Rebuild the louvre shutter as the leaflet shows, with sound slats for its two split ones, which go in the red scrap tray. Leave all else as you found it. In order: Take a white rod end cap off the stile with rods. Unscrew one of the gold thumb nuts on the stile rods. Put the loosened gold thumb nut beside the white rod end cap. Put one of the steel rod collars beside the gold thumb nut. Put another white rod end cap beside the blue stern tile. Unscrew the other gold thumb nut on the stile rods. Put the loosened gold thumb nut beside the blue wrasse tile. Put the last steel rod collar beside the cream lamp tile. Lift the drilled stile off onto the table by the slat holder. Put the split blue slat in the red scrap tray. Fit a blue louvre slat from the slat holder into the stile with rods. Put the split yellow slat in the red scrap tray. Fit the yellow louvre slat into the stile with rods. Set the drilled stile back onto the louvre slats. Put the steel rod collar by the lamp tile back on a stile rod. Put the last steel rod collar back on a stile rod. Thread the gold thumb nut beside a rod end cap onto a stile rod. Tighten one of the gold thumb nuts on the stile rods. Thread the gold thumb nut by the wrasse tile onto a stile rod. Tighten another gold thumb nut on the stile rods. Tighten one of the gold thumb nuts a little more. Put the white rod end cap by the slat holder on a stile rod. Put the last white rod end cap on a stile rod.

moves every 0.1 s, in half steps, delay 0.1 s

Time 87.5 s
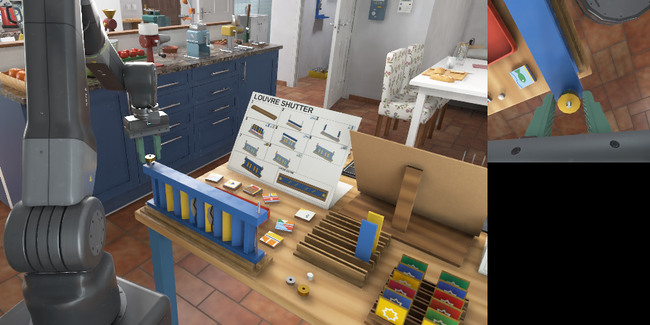C527 R436615479500600500407500463034e425494412

R499498496500618500500
R501500498500616500500
R501498498500616500500
R501498498500618500500
R501498498500618500500
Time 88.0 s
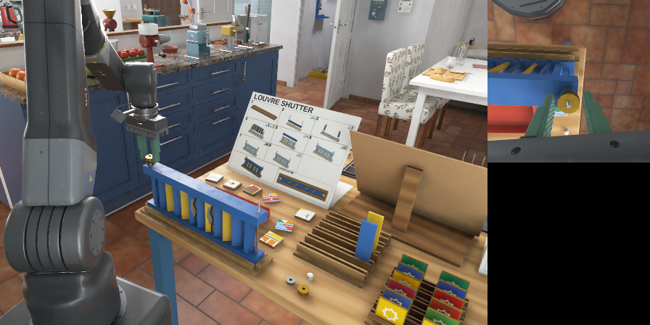C527 R436615479500600500426500567034e425494411

R501500498500618500500
R501500498500618500500
R501498498500618500500
R501498498500618500500
R501498498500616500500
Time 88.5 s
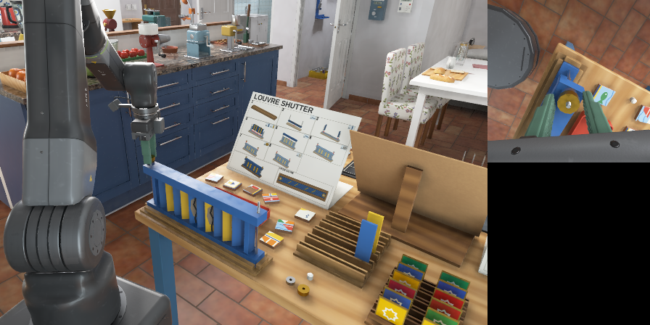C527 R436615479500600499529501596034e425494412

R501498498500616500500
R501498498501618498500
R501500498501610498500
R499500498502568501500
hold
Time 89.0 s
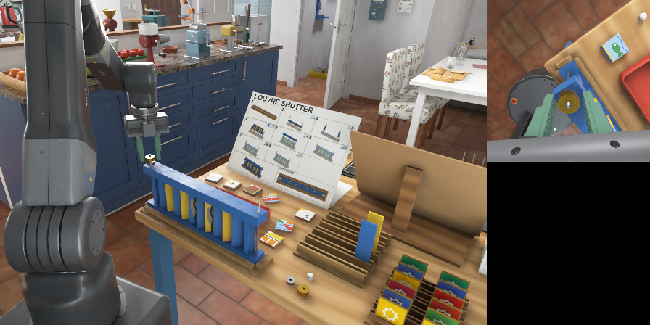C527 R435615479500600500595500531034e425494412

R501498498500502500500
hold
R501498498500500500500
R501498498500500500466
hold
hold
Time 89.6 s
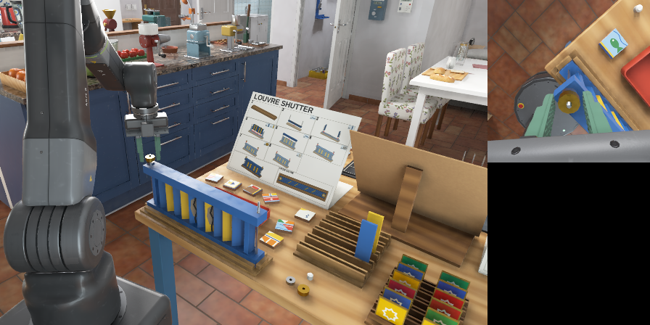C527 R436615479500600500596500529032e425494412

hold
R501500498500492500500
R501500498500450500500
R501500498502406501500
R501500498502386501500
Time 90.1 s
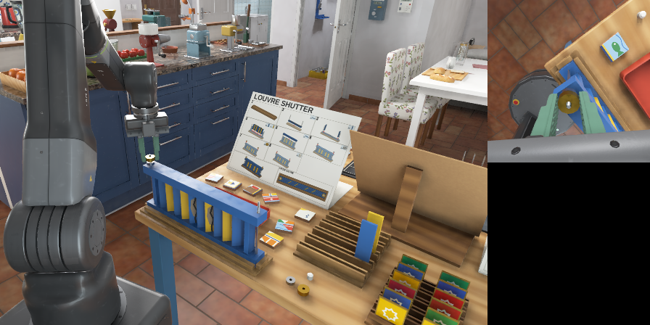C527 R436615479500600500584500554025e425494412

R501500498500384500500
R501500498500382500500
R501500498500382500500
R501500498500382500500
R501500498500382500500
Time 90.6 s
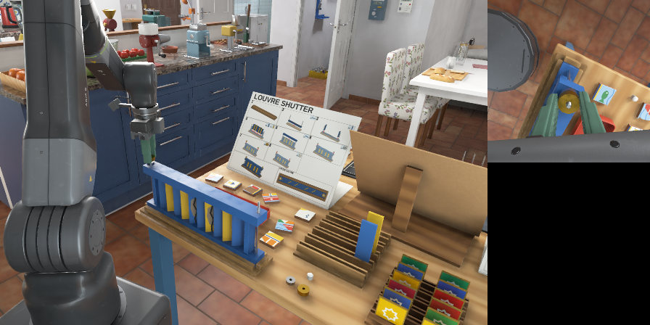C527 R435615479500600500489500599025e425494411

R501500498500382500500
R501500498500382500500
R501500498500382500500
R501500498500384500500
R501500498500384500500
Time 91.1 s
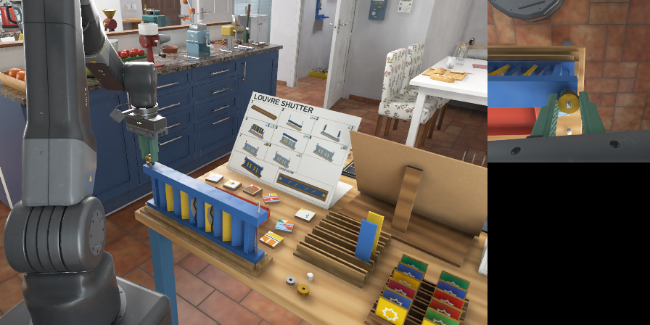C527 R436615479500600500406500533025e425494411

R501500498500382500500
R500500500500382500500
R500500500500382500500
R500500500500382500500
R501500498500382500500
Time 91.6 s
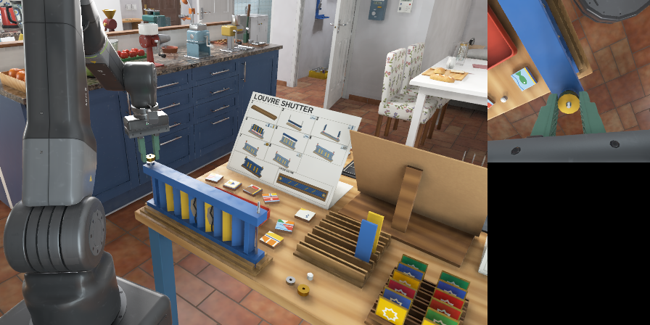C527 R436615479500600500430500429025e425494411

R499500498500382500500
R499500498500382500500
R499500498499382502500
R501500498499382502500
R501500498500382500500
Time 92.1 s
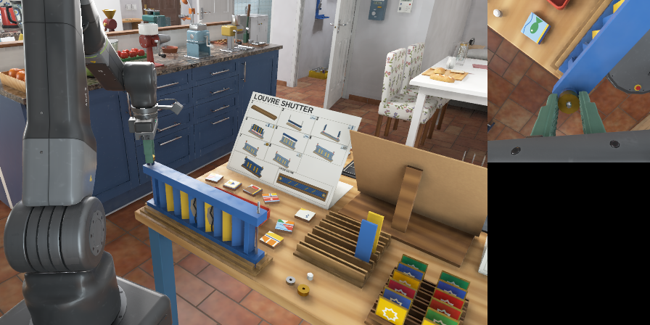C527 R436615479500600500534500406025e425494411

R499500498500384500500
R499500498500384500500
R501500498500390500500
R501500498500432500500
R501500498500476500500
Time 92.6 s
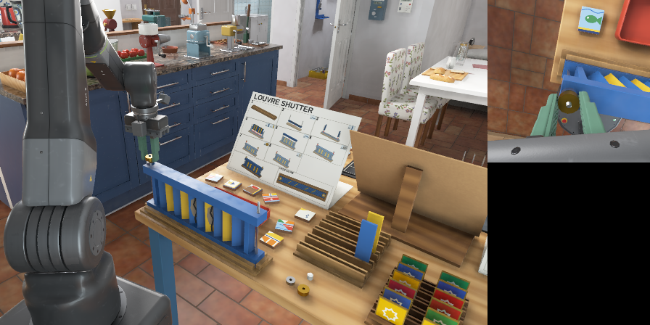C527 R436615479500600500598500482025e425494411

hold
hold
R501500498500500500510
R501500498500500500509
hold
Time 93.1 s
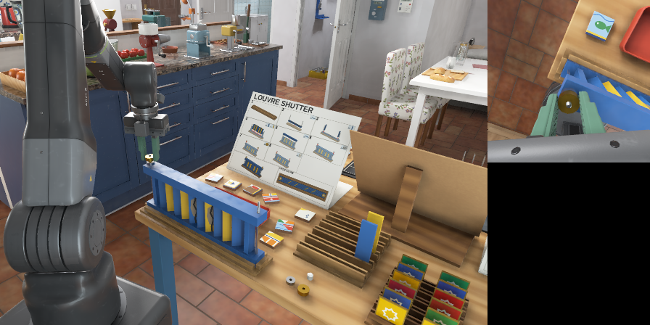C527 R436615479500600500599500487035e425494411

hold
R501498498500508500500
R501498498500550500500
R501498498500596500500
R501498498500614500500
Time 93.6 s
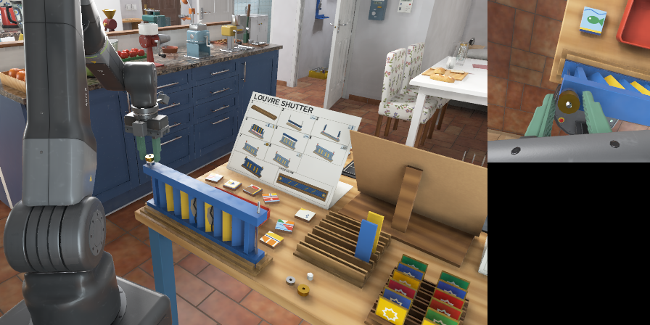C527 R436615479500600499587500451034e425494412

R501498498500616500500
R501498498500618500500
R501498498500618500500
R501500498501618498500
R501500498501618498500
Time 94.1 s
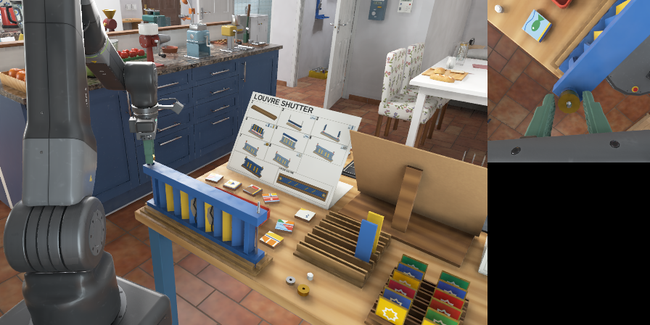C527 R436615479500600500494500400034e425494411

R499498498500618500500
R499498498500618500500
R501500498500616500500
R501500498500616500500
R501498498500618500500
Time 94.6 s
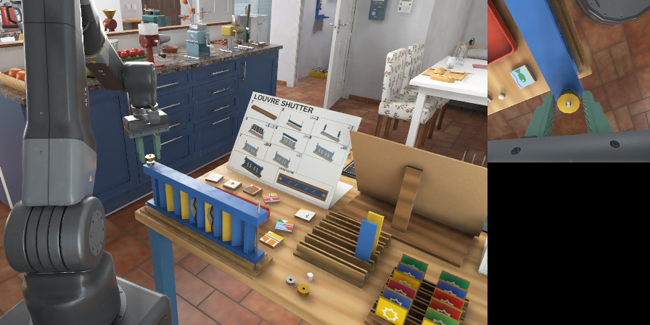C527 R436615479500600500407500462034e425494411

R501498498500618500500
R501498498500618500500
R501498498500618500500
R501500498500618500500
R501500498500616500500
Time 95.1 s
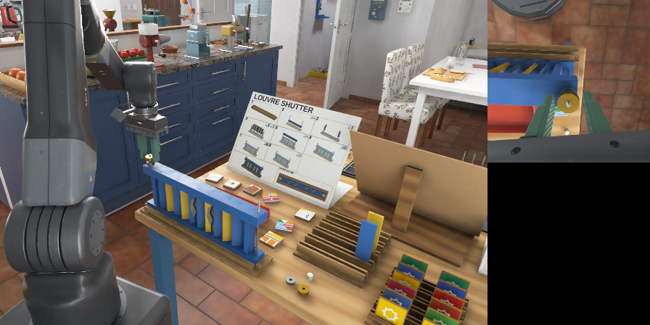C527 R436615479500600499426500568034e425494412

R501498498500616500500
R501498498502618501500
R501498498502618501500
R501498496500618500500
R501500498500618500500
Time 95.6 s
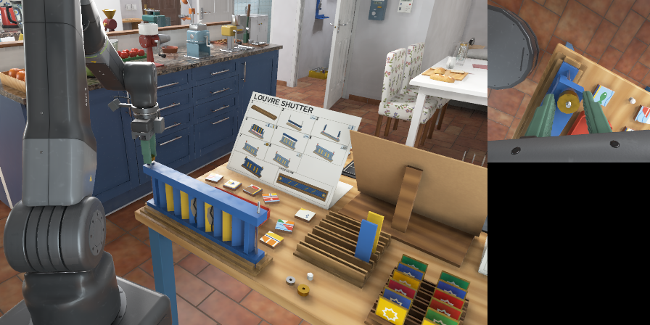C527 R436615479500600500529500596034e425494411

R501500498500618500500
R501498498500618500500
R501498498500608500500
R501498498500566500500
R501500498500524500500
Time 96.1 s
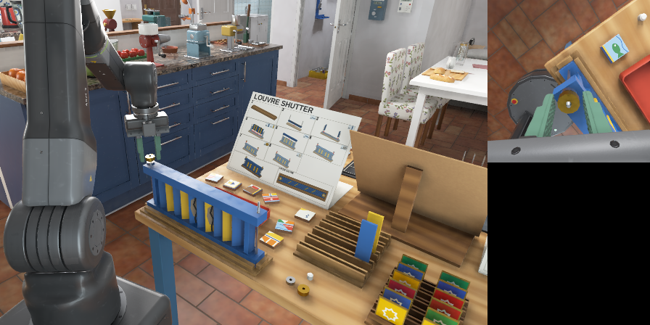C527 R436615479500600500595500531034e425494411

hold
hold
R501498498500498500466
hold
hold
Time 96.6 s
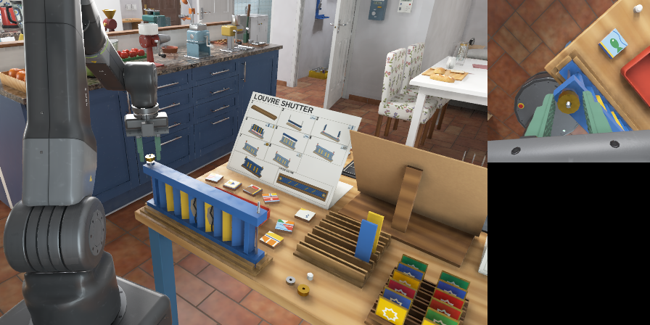C527 R436615479500600500596500530026e425494411

hold
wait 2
R501498498500492500500
R501498498500450500500
R501498498500406500500
R501498498500386500500
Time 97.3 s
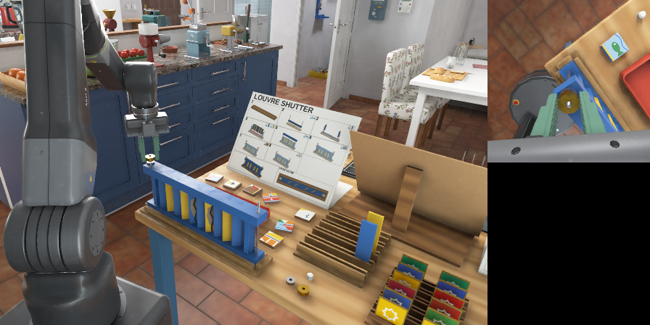C527 R436615479500600500584500554026e425494411

R501498498500384500500
R501498498500384500500
R501498498500382500500
R501498498500382500500
R501498498500382500500
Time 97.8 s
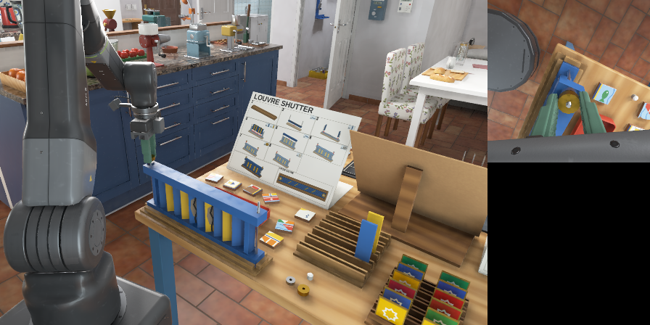C527 R436615479500600500489500599026e425494411

R501498498500382500500
R501498498500382500500
R501498498500382500500
R501498498500382500500
R501498498500382500500
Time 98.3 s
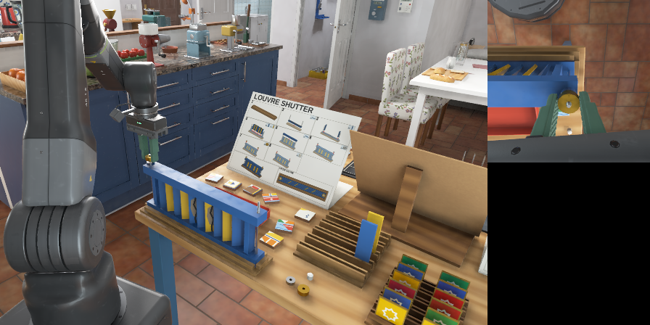C527 R436615479500600500406500533026e425494411

R501498498500382500500
R501498498500382500500
R501498498500384500500
R501498498500384500500
R501498498500382500500
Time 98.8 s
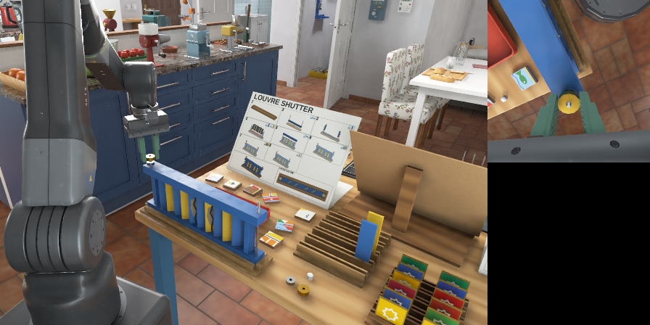C527 R436615479500600500429500429026e425494411

R501498498500382500500
R501498498500382500500
R501498498500382500500
R501498498500382500500
R501498498500382500500
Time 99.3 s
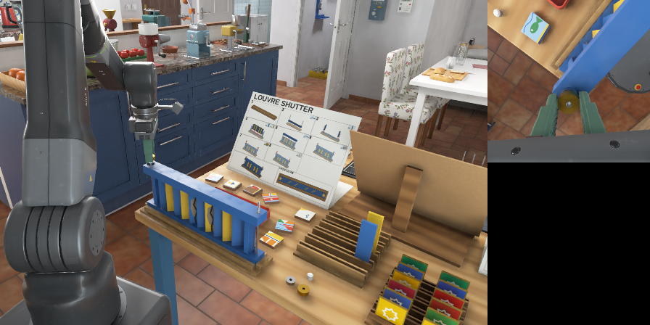C527 R436615479500600500534500406026e425494411

R501498498500382500500
R501498498500382500500
R501498498500390500500
R501498498500432500500
hold
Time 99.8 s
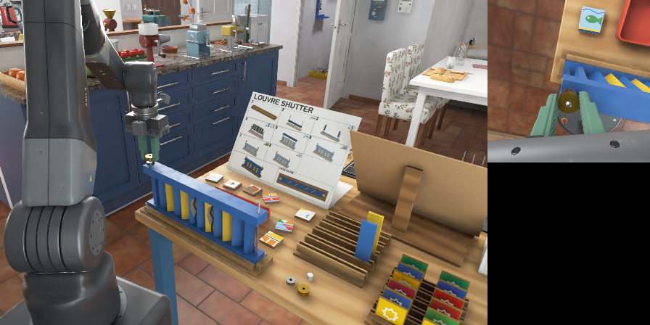C527 R436615479500600500598500482026e425494411

hold
R501498498500500500500
hold
R501498498500500500510
R501498498500500500508
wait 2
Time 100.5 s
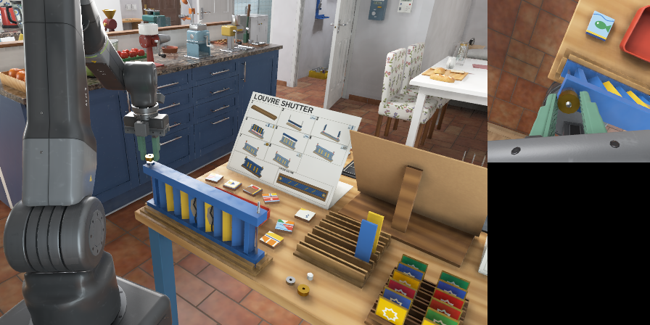C527 R436615479500600500599500486036e425494411

R501500498500508500500
R501500498500550500500
R501498498500594500500
R499498498500614500500
R499498498500618500500
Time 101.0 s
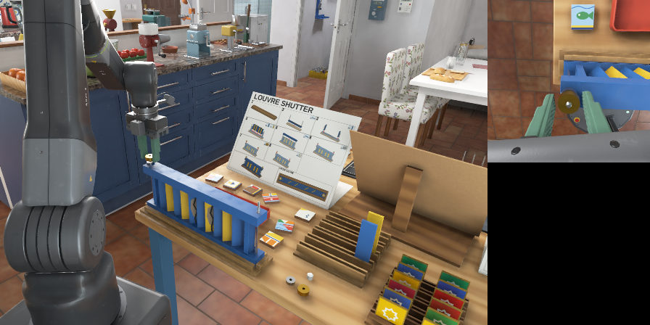C527 R436615479500600500574500433034e425494411

R501500498500618500500
R501500498500618500500
R501498496500616500500
R501498498500616500500
R501498498500618500500
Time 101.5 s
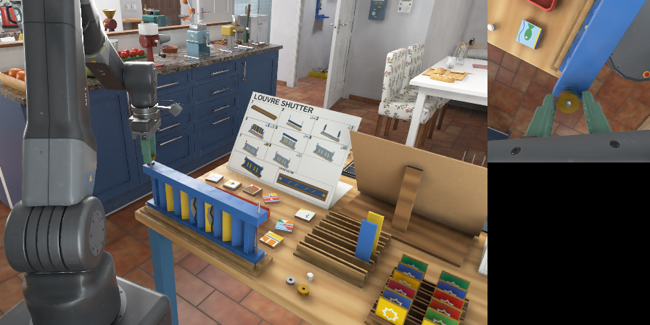C527 R436615479500600500472500404034e425494411

R501500498498618499500
R501500498500618500500
R501498498500618500500
R501498498500618500500
R501498498500618500500
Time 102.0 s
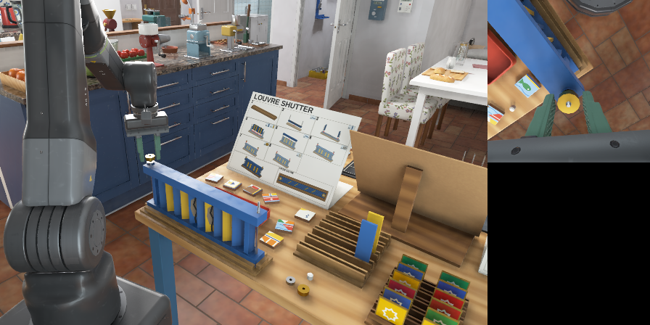C527 R436615479500600500401500485034e425494411

R501500498500616500500
R501498498500616500500
R501498498500618500500
R501498498500618500500
R501500498500618500500
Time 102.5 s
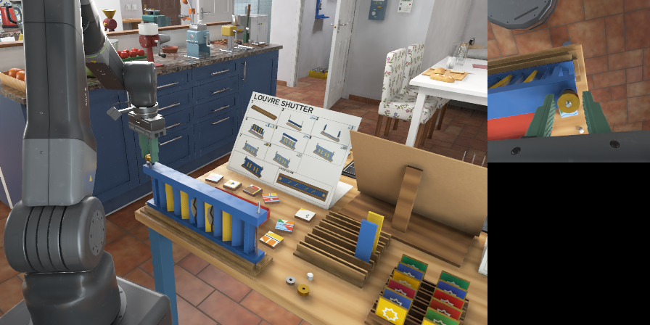C527 R436615479500600499453501588034e425494411

R501500498500618500500
R501498498502618501500
R501498498502616501500
R499498496500616500500
R501500498500618500500
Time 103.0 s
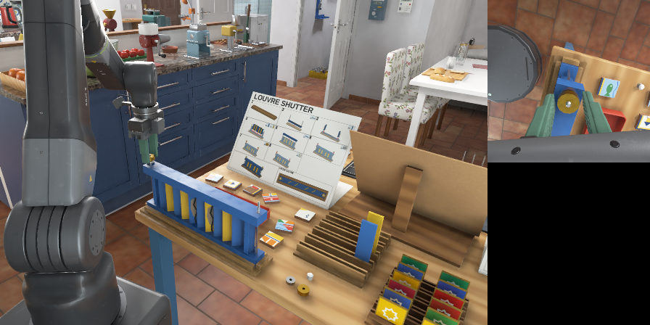C527 R436615479500600500549500587034e425494411

R501500498500618500500
R501498498500610500500
R501498498500568500500
hold
hold
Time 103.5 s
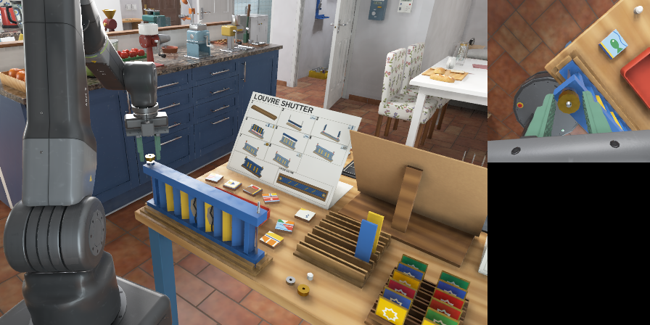C527 R436615479500600500596500529034e425494411

R501498498500500500500
hold
R501498498500500500466
hold
hold
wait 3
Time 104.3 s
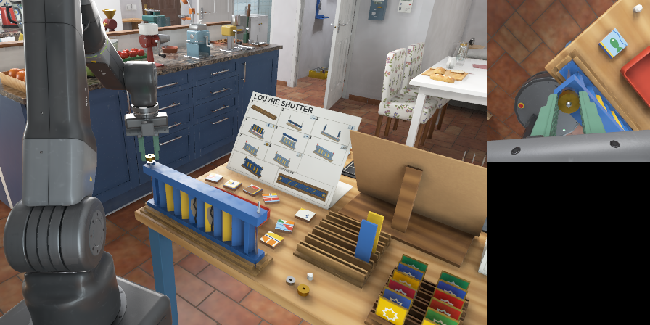C527 R436615479500600500596500529025e425494411

R501500498500492500500
R501500498500450500500
R501500498500406500500
R501500498500386500500
R501500498502382501500
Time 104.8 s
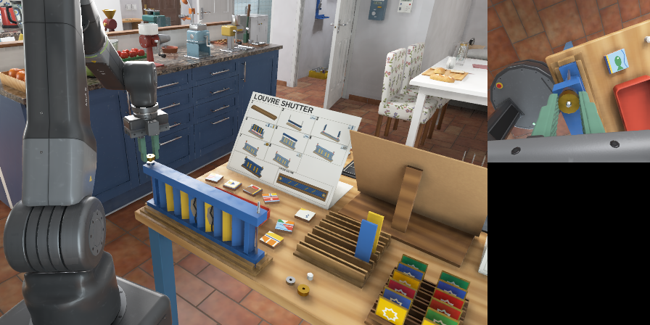C527 R436615479500600499562500578024e425494411

R501500498502382501500
R501500498500384500500
R501500498500382500500
R501500498500382500500
R501500498500382500500
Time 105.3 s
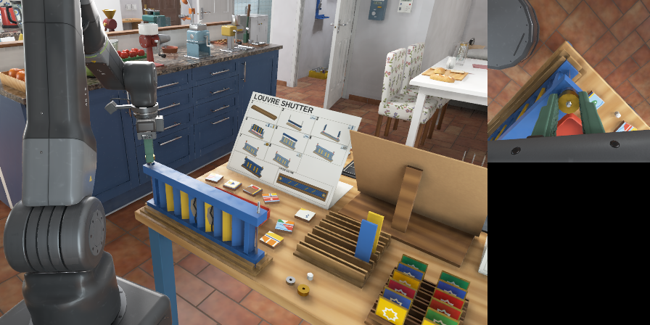C527 R436615479500600500457500590024e425494411

R501500498500382500500
R501500498500382500500
R501500498500382500500
R501500498500384500500
R501500498500384500500
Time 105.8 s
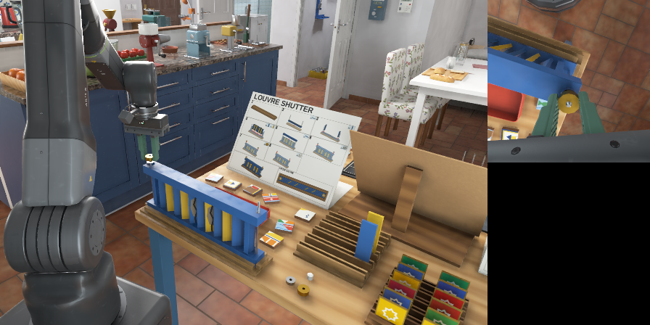C527 R436615479500600500400500500024e425494411

R501498498500382500500
R501498498500382500500
R500498500500382500500
R501498498500382500500
R501500498500382500500
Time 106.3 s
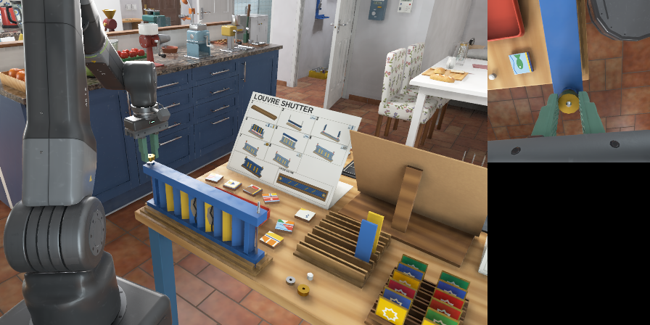C527 R436615479500600499457500410024e425494411

R501498498502382501500
R501498498499384502500
R501498498500384500500
R501500498500382500500
R499498498500382500500
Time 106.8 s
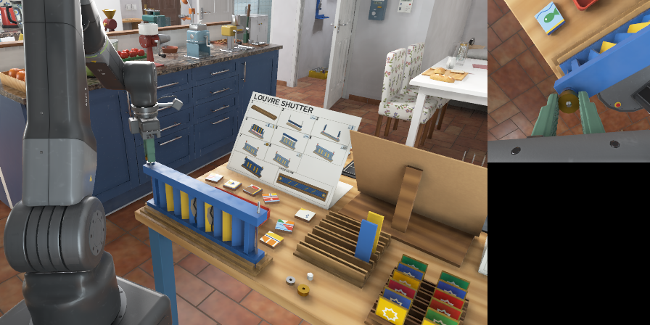C527 R436615479500600500563499422024e425494411

R501498498502382501500
R501498498502390501500
R501492498500432500500
R501488498
hold
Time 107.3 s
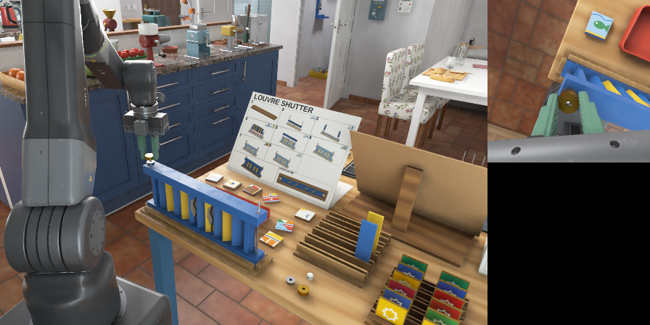C527 R436613479500600500599500486024e425494410

R501496498
hold
hold
R501482498
R501464498
R506454502
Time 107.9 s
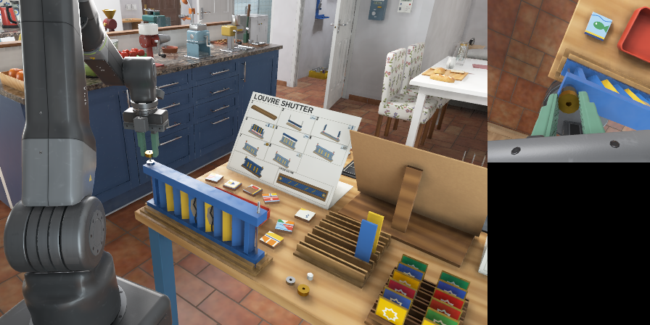C527 R436609479500600500599500486024e425493408

R514458510500504500500
R530476527500508500500
R545498539500512500500
R559526551500516500500
R563550557500520500500
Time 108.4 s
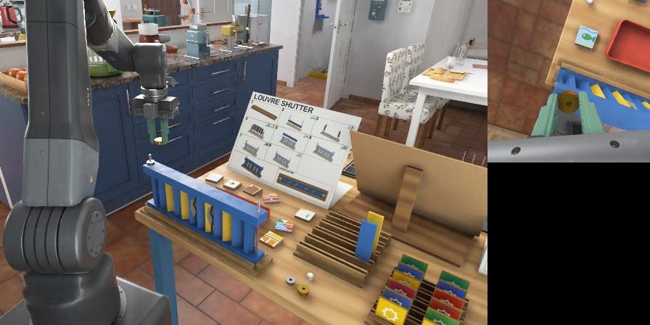C527 R447608490500600500597500475024e429495414

R561566556500524500500
R557574551500526500500
R552582545502526499500
R545588539502526499500
R537594531502524499500
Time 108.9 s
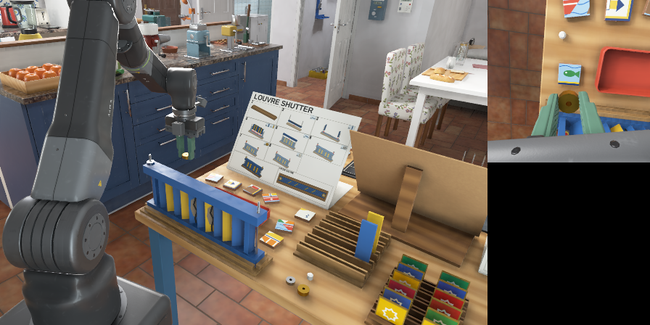C527 R461630503500600499588500453024e437510435

R529598524500522500500
R520598518500520500500
R513592512502516499500
R507572504502510499500
R502548499
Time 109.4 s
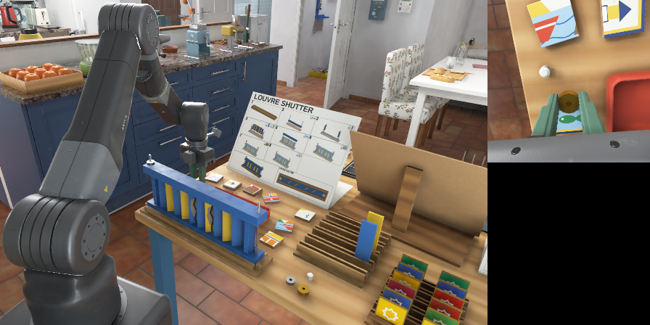C527 R466653507500600499580500441024e441525450

R501524498500502500500
R501506498500502500500
hold
hold
R501500498500500500516
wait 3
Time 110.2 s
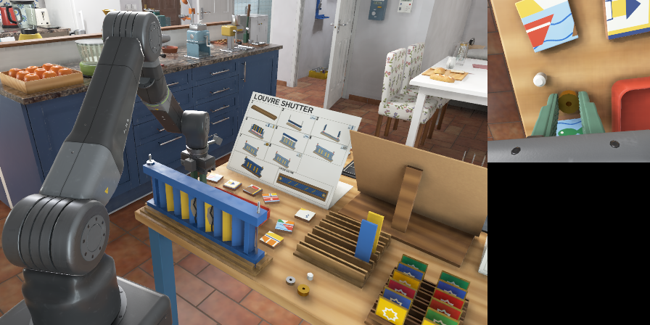C527 R466656507500600500580500440024e441527451

hold
hold
R499488498
R499468498
R497446495
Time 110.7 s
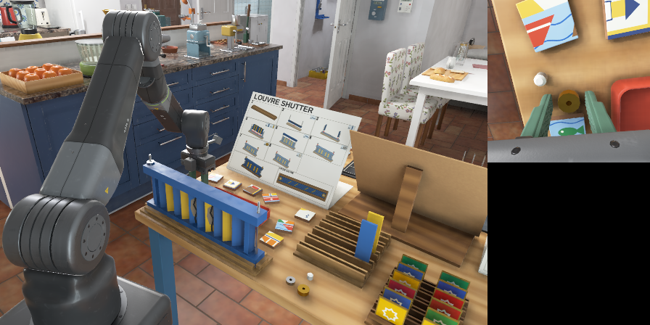C527 R466653507500600499580500440040e441526450

R494424492
R485412486
R473406476
R466406466
R459410460
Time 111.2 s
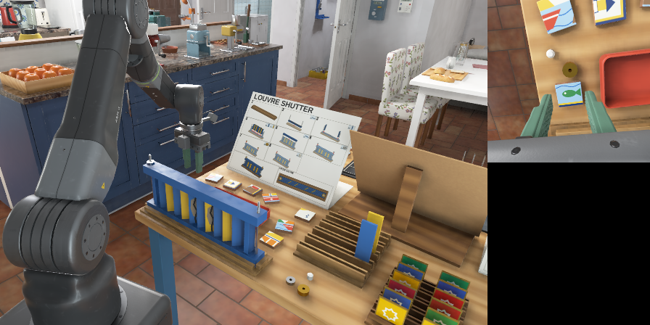C527 R460630502500600500580500440040e436510436

R452416454
R447422450
R444428446
R439434442
R441450443
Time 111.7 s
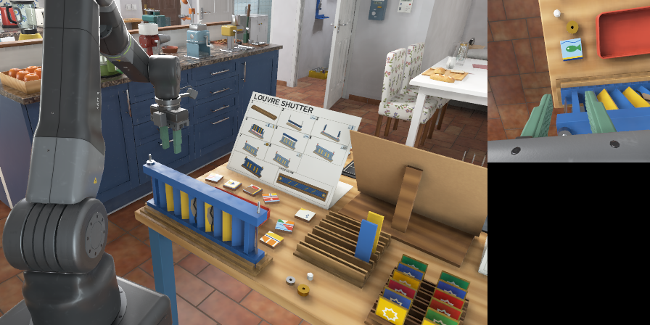C527 R444608487500600500580500440040e429496415

R448470449
R459494460
R474514474
R487520486
hold
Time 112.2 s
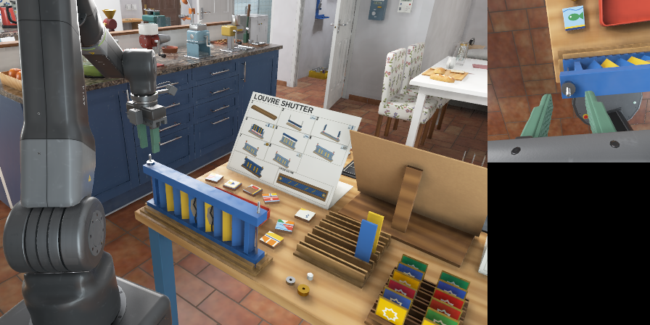C527 R436609479500600500580500440040e425492407

R501502498
hold
hold
R501510498500500500496
R501522498
R501528498
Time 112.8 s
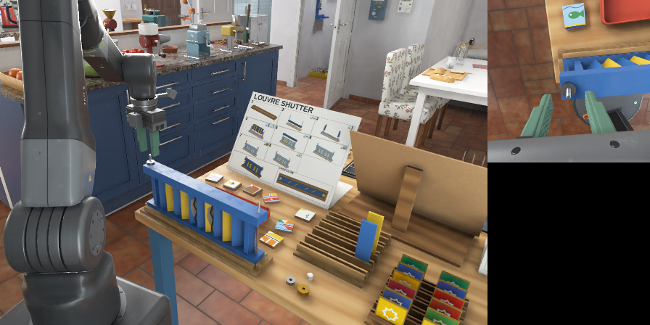C527 R436611479500600499580500440040e425493409

R501530498
R501528498
R501522498
R501512498
hold
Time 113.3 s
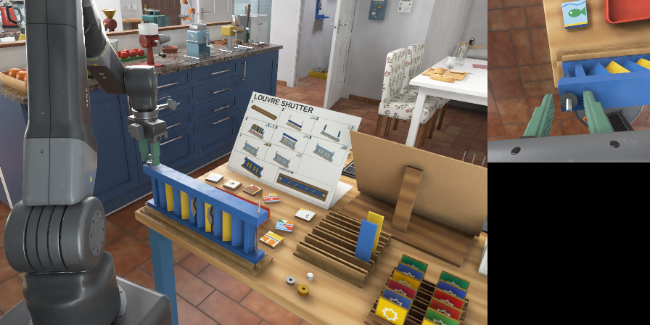C527 R436618479500600499580500440036e425495413

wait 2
R501498498502500501495
hold
R501498498500500500500
hold
R501500498500500500495
